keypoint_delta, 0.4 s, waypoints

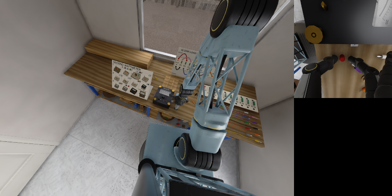R 292 875 417, 1 100 3, 41 -3 91, 30, tips 0 -28 176, 30 125 157, 0 26 178, -30 125 157. Base. Camera 1662, 0 87 49, 100 0 0

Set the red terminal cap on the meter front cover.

R500500500504499508496500491t500505500i500499500m500496500r500500500 B500500500
